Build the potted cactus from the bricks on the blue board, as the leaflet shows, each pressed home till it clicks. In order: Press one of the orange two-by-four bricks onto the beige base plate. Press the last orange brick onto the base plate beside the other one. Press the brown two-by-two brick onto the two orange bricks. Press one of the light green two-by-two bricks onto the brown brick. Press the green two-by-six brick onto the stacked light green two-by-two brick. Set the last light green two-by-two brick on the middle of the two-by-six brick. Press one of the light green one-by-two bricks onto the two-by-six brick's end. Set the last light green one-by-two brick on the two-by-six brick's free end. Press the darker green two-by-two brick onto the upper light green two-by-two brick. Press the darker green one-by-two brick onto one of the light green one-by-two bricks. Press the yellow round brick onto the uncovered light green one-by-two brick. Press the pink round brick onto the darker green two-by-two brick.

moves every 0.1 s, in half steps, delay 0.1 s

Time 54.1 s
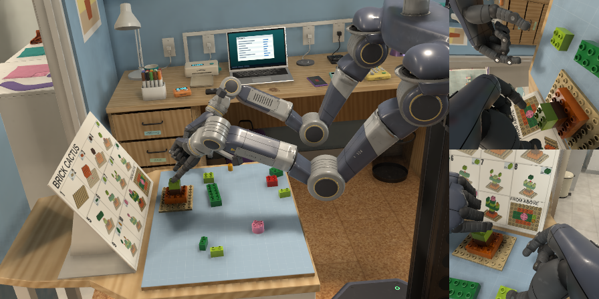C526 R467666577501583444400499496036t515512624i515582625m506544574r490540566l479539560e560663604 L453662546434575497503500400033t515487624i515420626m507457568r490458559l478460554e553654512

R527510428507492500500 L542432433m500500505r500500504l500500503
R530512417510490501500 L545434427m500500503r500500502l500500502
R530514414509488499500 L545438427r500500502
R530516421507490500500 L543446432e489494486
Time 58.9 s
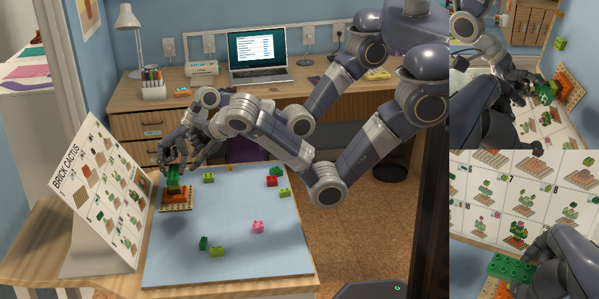C526 R450663550501587451400500498016t515525624i515566625m507545563r490542556l478542551e546651593 L470639520434575498503500400036t515489624i515418626m506457574r490460566l478461560e551654504

R500508500
R502508499
R503508501
hold
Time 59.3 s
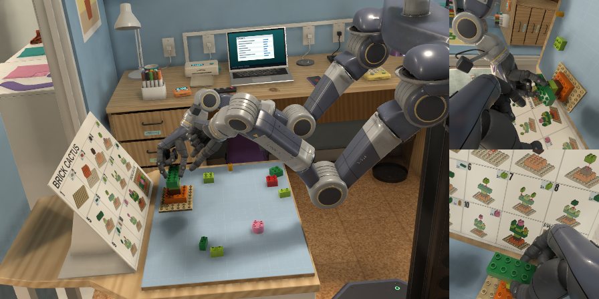C526 R450665549501587451400500498016t515525624i515566625m507545563r490542556l478542551e546651593 L470639520434575498503500400036t515489624i515418626m506457574r490460566l478461560e551654504

R503502501502500499500
hold
hold
R505500501500498500500
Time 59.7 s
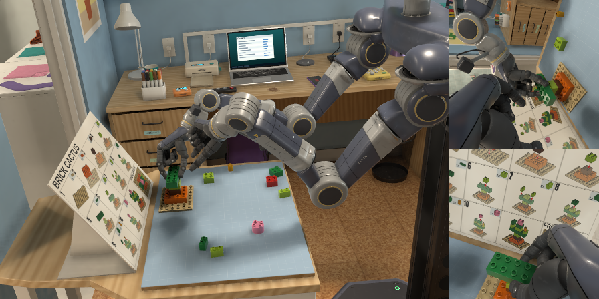C526 R450665549501588452400500498016t515525624i515566625m507545563r490542556l478542551e546651593 L470639520434575498503500400036t515489624i515418626m506457574r490460566l478461560e551654504

R505500501500496500500
hold
R502500499
hold
R503500501
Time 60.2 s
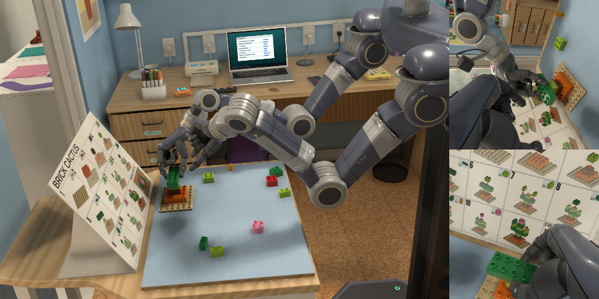C526 R450665549502588452400500496016t515525624i515566625m507545563r490542556l478542551e546651594 L470639520434575498503500400036t515489624i515418626m506457574r490460566l478461560e551654504

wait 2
R503506501t500519495i503481494m500500501r500501500l500500501
R503514501t502530489i505471488
R503518501t502533488i506468487
R503522501
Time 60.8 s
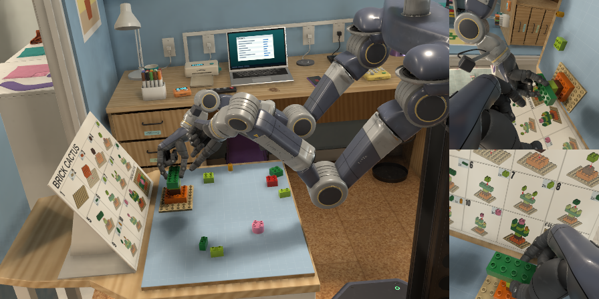C526 R450666550501587451400500496015t516525624i518566625m507545563r490543556l478542551e546651594 L470639520434575498503500400036t515489624i515418626m506457574r490460566l478461560e551654504

R502524499m500500499l500500499
R503526501
R503528501
R503526501
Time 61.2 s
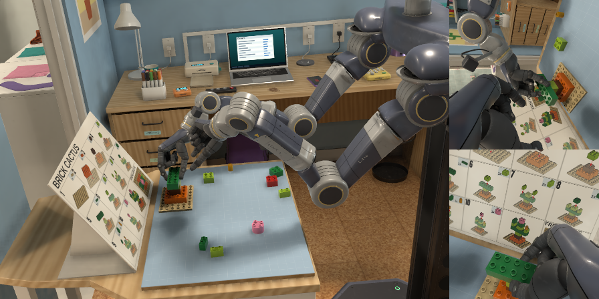C526 R450667550501587451400499496015t516525624i515565625m507545563r490543556l478542551e546651594 L470639520434575498503500400036t515489624i515418626m506457574r490460566l478461560e551654504

R504516500t503533488r500500499
R504504500
R503502501
hold
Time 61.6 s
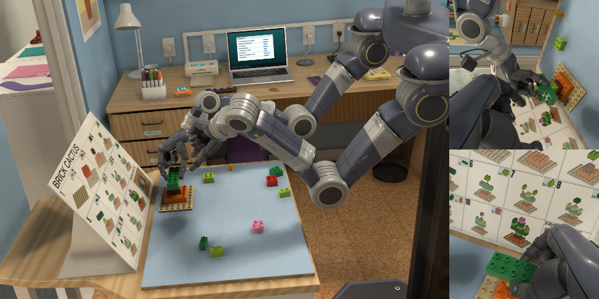C526 R450667550502587451400500496015t516525624i515565625m507545563r490543556l478542551e546651594 L470639520434575498503500400036t515489624i515418626m506457574r490460566l478461560e551654504

hold
R503502501t501517496i503483495
R500500500t500499500i500499500
R500498500t500498500i500501500
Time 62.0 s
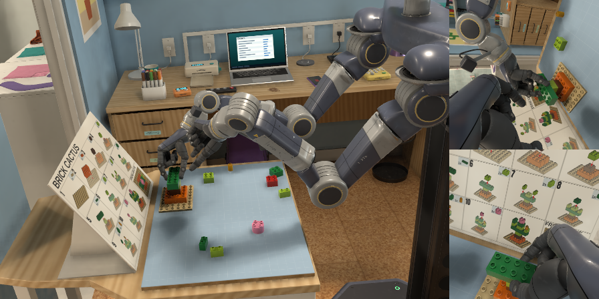C526 R450666549502587452400500496015t516525624i515565625m507545563r490543556l478542551e546651594 L470639520434575498503500400036t515489624i515418626m506457574r490460566l478461560e551654504

R502496499t500498500i499503500
R503480501t500497500i500504500
R503464505t500494500i500508500m500499503r500499502l500499501 L502500503
R511456526t500489500i500513500m500499507r500497503l501498505 L504508519
